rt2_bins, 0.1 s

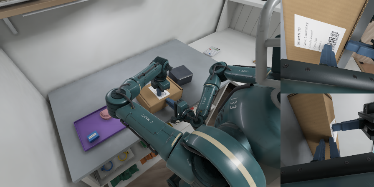R 414 10 68, 98 0 -19, 19 0 98, 13. L 476 29 90, 2 0 -100, -100 0 -2, 0. Base. Camera 43 389 717, 59 -32 -74, -55 -83 -7

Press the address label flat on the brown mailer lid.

0 126 128 129 128 128 128 225 126 129 135 128 128 128 255 128 128 128
